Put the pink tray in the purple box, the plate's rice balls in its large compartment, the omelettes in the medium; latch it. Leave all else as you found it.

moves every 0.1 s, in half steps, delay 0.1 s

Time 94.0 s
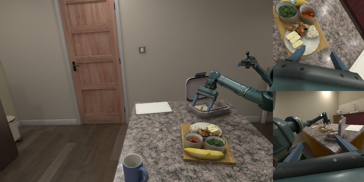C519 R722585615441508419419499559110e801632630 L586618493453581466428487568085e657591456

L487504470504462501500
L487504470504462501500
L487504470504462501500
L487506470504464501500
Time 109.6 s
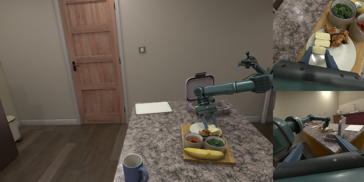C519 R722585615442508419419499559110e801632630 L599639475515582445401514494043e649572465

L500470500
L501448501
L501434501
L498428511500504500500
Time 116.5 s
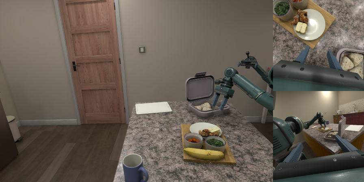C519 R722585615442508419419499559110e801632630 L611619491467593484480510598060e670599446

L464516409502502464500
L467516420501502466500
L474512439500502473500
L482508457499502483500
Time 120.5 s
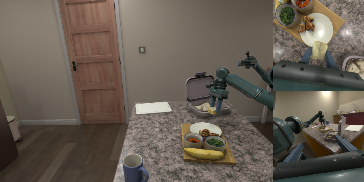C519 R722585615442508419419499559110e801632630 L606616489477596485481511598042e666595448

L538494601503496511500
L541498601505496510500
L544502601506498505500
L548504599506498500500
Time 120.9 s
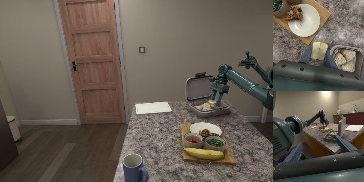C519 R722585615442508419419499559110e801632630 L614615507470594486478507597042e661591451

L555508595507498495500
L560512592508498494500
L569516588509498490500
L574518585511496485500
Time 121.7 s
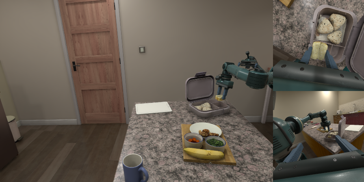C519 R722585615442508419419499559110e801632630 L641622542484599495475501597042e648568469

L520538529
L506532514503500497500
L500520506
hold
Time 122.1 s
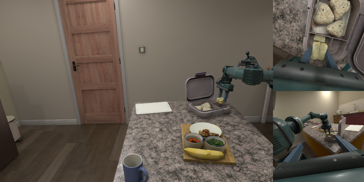C519 R722585615442508419419499559110e801632631 L645629547488599497474500597042e645565475

hold
hold
L500504500501502496500
L501510501501506493500
L501518501501508490500e500496503
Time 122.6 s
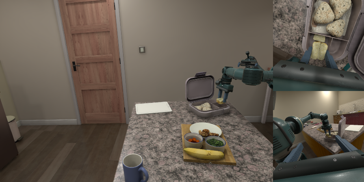C519 R722585615442508419419499559110e801632631 L645630547489599498475500597042e645565475

L500522503501506490500e500494500
L500526503e499492504
L504528501501502499500e499496504
L504528501e498494509
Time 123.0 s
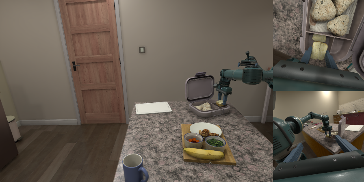C519 R722585615441508419419499559110e801632631 L645636547495600499479500598042e645564475

L504528501e497494506
L500526500e498492509
L497526500
L496522499
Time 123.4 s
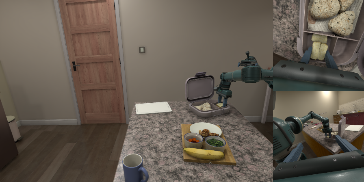C519 R722585615442508419419499559110e801632631 L646641548495600499479500598042e644563477

L494520497
L496512499
hold
hold
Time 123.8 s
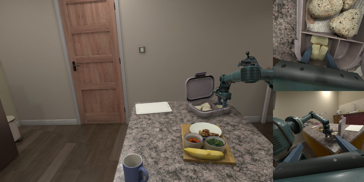C519 R722585615442508419419499559110e801632631 L645644547495600499479500598042e644563478

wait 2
L499500499500500500507
hold
L500502500
hold
L500496500
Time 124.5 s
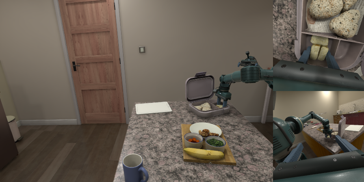C519 R722585615442508419419499559110e801632631 L645644547495600499479500598049e644563478

L500488500
L500482500
L500480500
L500484500
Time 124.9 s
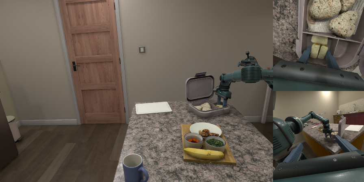C519 R722585615442508419419499559110e801632631 L645641547495600499479500598049e645563477

hold
hold
hold
L500486500
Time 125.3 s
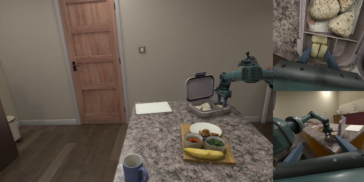C519 R722585615442508419419499559110e801632631 L645640547495600499479500598049e645563477

L500470500
L500448497
L497434495500502500500
L484430497500516503500
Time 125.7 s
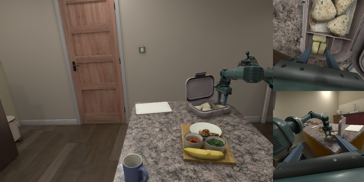C519 R722585615442508419419499559110e801632631 L645630547494600499480500598049e646562474

L469436499500528506500
L460446502500536508500
L459456504499538510500
L461460505499538510500
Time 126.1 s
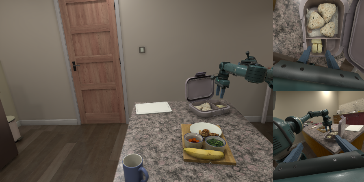C519 R722585615442508419419499559110e801632631 L638619547489599502504498600049e647561472

L461460505500536508500
L461458505500536508500
L462458506502538510500
L465456509502538510500e500502500
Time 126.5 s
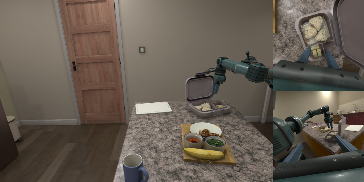C519 R722585615442508419419499559110e801632631 L630611548485599506527499596049e648560471

L468454512503536508540
L472454513503536508540
L475450516503538508540
L480448520503538508540
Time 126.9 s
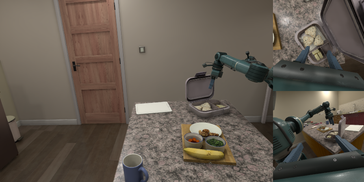C519 R722585615442508419419499559110e801632631 L623600551481597514555499584068e648559471

L483446522505538507540
L487444523505538507533
L490442523507536507500
L492442527507536507500
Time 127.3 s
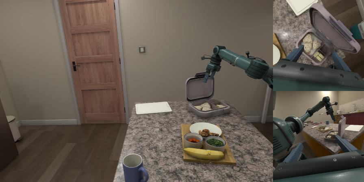C519 R722585615441508419419499559110e801632631 L621590555481596522573499568099e648555473

L495444530507538507500
L494450537506538505500
L491456543506536505500
L487470550506534505500
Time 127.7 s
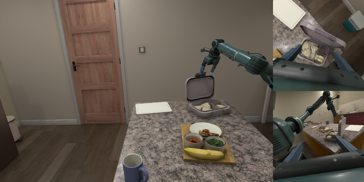C519 R722585615441508419419499559110e801632631 L619578563485593533590499543110e649549477

L489482554507530504500
L490494547506522503500e491492535
L491500535504514501500
L495502517501508501500
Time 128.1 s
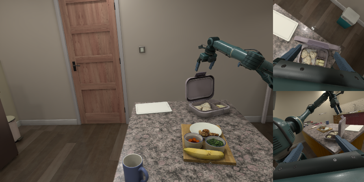C519 R722585615441508419419499559110e801632631 L617576573489592539596500528110e647546484

hold
L500498500
hold
L500502500
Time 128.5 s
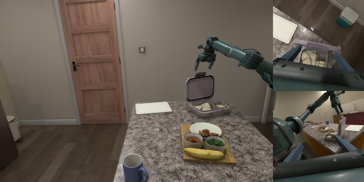C519 R722585615442508419419499559110e801632631 L616576573489591539597500526110e647546485

L499512501
L496522504
L495532509
L495538512501500499500
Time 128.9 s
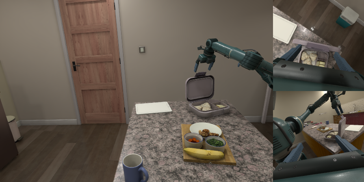C519 R722585615442508419419499559110e801632631 L616579574489591539596500526110e647546485

L495536509
L496528507
L499516504
hold
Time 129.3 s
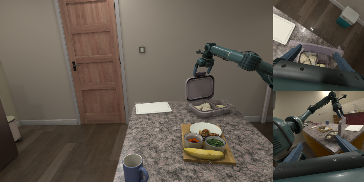C519 R722585615442508419419499559110e801632631 L615586576490591539596499526110e646548486

hold
L499500499501500501497
hold
L500500500500500500497
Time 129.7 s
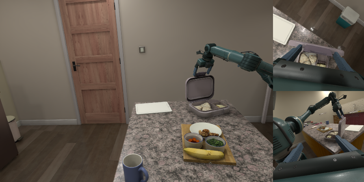C519 R722585615442508419419499559110e801632631 L615586576489591540596500526107e646549485

hold
L500500500500500500497
hold
L500500500500500500497
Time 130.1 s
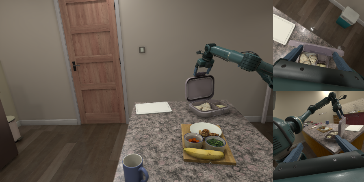C519 R722585615442508419419499559110e801632631 L615586576489591540596500526101e646549485

hold
L500500500500500500497
hold
L500500500500500500497
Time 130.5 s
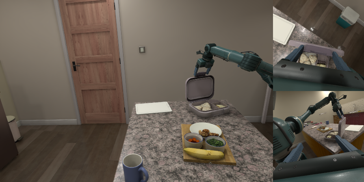C519 R722585615442508419419499559110e801632631 L615586576489591540596500526095e646549485

hold
L500500500500500500497
hold
L500500500500500500497
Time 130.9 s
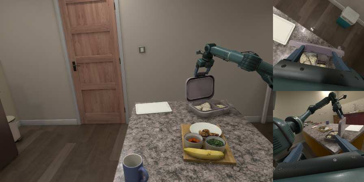C519 R722585615442508419419499559110e801632631 L615586576489591540596500526089e646549485

hold
L501500499
L504498487
L507498474501500501500
L513500453504500501500
L517504432507500501500
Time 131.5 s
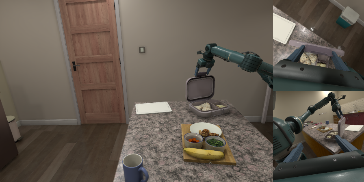C519 R722585615442508419419499559110e801632631 L616585573489591541596500526089e647551480

L521510420507500501500
L521518417507500501500
L521526417507500501500
L521534420507500501500
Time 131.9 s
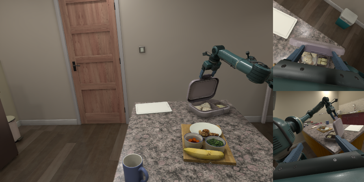C519 R722585615442508419419499559110e801632631 L621587557487588546596500526089e650569464

L518544422507500501500
L517550427507500501500e542612459
L519556431506500500500e549606466
L518562435504500501500e558600468
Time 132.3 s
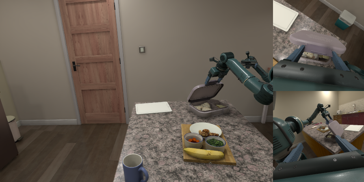C519 R722585615442508419419499559110e801632630 L625596541486585551596500527090e659593455

L515568441506500503500e565596475
L513574447506500503500
L510578453506500503500
L510580458504500504500
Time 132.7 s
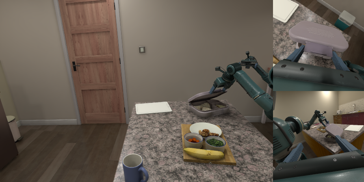C519 R722585615442508419419499559110e801632631 L628610529485581556596499527090e673612450

L508578467504500504500
L507572474503500505500
L505564480503500505500
L502556486
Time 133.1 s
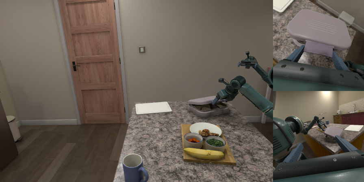C519 R722585615442508419419499559110e801632631 L630623523485579560596498527090e684621449

L501546490500500506500
L500534494500500506500
L500524497
L500516497
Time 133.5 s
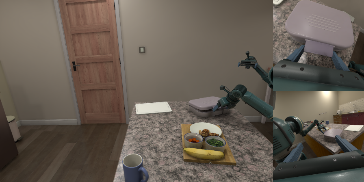C519 R722585615442508419419499559110e801632631 L631633521485577562596498526090e693626449

L499512499499500504500
L499510499
L499508499
L499508499
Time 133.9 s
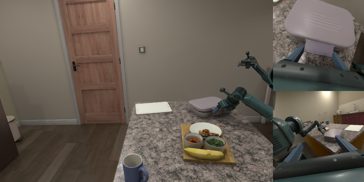C519 R722585615442508419419499559110e801632631 L631636521485576563597498526089e695627449

L499508499499498504500
L499508499
L499506499
hold
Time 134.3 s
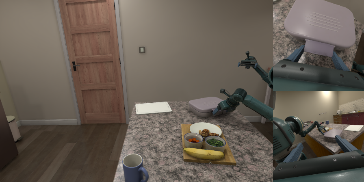C519 R722585615442508419419499559110e801632631 L631638521484576563596498526089e696627450

hold
hold
L500500500499498501520
hold
hold
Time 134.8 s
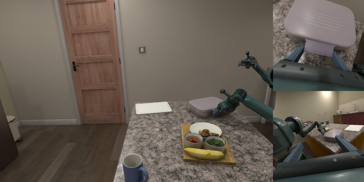C519 R722585615442508419419499559110e801632630 L631638521484576563596498527097e696627450

L500500500500500503500
hold
hold
L499492499499498499500
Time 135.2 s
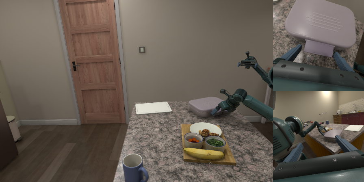C519 R722585615442508419419499559110e801632630 L631638521483576563596500527109e696628450

L500480497501494496500
L500464497502488491500
L501450499502482486500
L501454499503476481460
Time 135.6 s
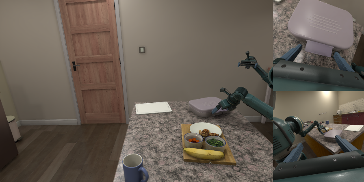C519 R722585615442508419419499559110e801632630 L630633520482577562594495533109e693626449

L499470501505472480460
L497486506505470480460
L499494507504470477467
L499498507504468477500
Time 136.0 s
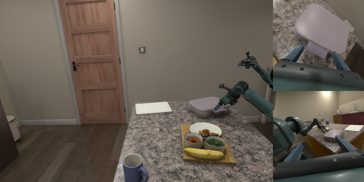C519 R722585615442508419419499559110e801632630 L630627521482578560584481550086e690624449

L497500506504468477500
L497500506503470479500
L497498506504470477500
L497498506504470477500
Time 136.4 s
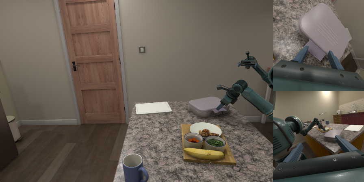C519 R722585615442508419419499559110e801632630 L630627522482579558567467567067e687624450

L497498506504468477500
L497498506503468479500
L499498507503470479500
L499500507506470478500
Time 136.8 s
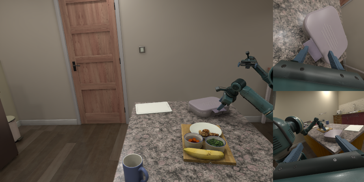C519 R722585615442508419419499559110e801632631 L629626523482581556544456578067e685623451

L497500506506470478500
L497498506504468477500
L499498507504468477500
L499498507504470477500
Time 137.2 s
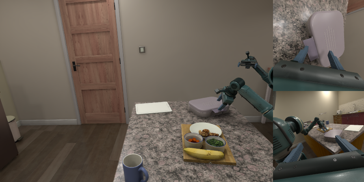C519 R722585615442508419419499559110e801632630 L629626525483582555517448584067e682623452

L497498506504470477500
L497498506503470479500
L500498506503474481500
L500502506503478484500
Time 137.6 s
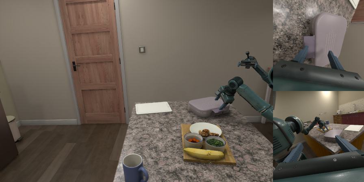C519 R722585615441508419419499559110e801632631 L629626526485583553493445583067e680622453

L499506504502484489500
L497516506501490493500
L497526506
L499534507501498499500
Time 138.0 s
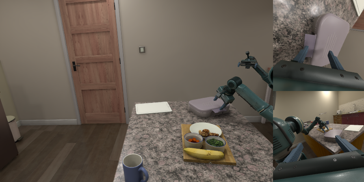C519 R722585615442508419419499559110e801632630 L629628527486584553478445581067e680623453

L498536509
L496534513
L495532514
L495532512
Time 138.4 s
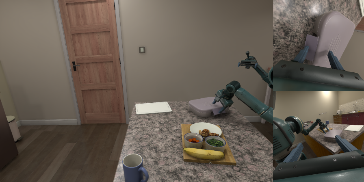C519 R722585615441508419419499559110e801632630 L628634530486583553478445580066e682624454

L497526506
L500528503
L499528504499500499500
L500528506497500497500
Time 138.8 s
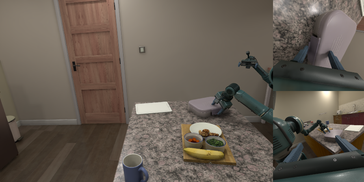C519 R722585615442508419419499559110e801632630 L628636531484581556478442579068e684626454

L499530507496500496500
L499530507497500497493
L498532509497500497500
L498532509497500497500
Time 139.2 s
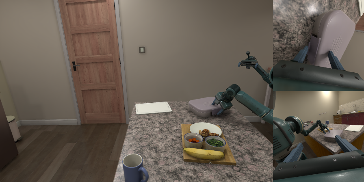C519 R722585615442508419419499559110e801632630 L628637531483580558479440577068e685627454

L498534509498500496500
L499536510500500497483
L498536511501500499500
L499538510
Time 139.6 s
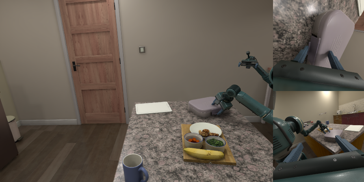C519 R723585615441508419419499559110e801632630 L627637531482578560479438575065e686628455

L499540510498500496500
L499540510500500497500
hold
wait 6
L499530507500500497510
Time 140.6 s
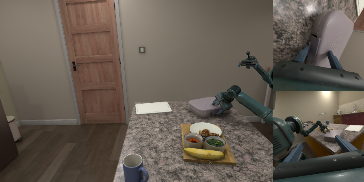C519 R723585615441508419419499559110e801632630 L627637531482578560480437575065e686628454

L500520503
L503508500
L505498491499500499500
L508486488501500501500
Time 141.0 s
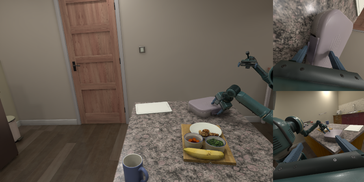C519 R722585615441508419419499559110e801632631 L628637531483578560479438575075e686628454

L509464490
L515454489
L521442489e491482489
L527428484
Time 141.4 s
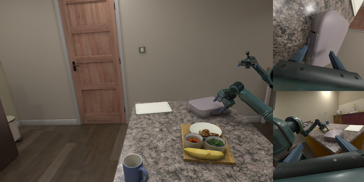C519 R722585615442508419419499559110e801632631 L630629529482577561479437575075e687627454

L534416483
L533420484
L528430487
L519450490e480478493
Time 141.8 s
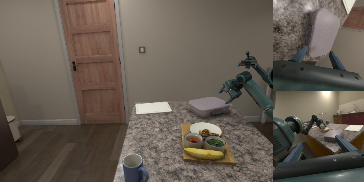C519 R722585615442508419419499559110e801632630 L637611525482578560480437575075e681622452

L514468494e489478488
L508484497
hold
hold
